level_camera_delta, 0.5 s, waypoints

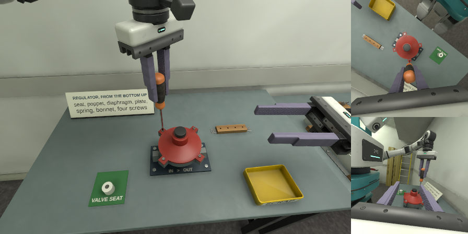R 201 249 224, -100 0 0, 0 0 100, 70. L -43 241 320, 0 100 0, -67 0 -74, 29. Base. Head 0 46. Camera 489, 0 72 70, 100 0 0

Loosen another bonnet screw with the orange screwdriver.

R500500500500500500500 L499502498500364500471 B500500500 E499500
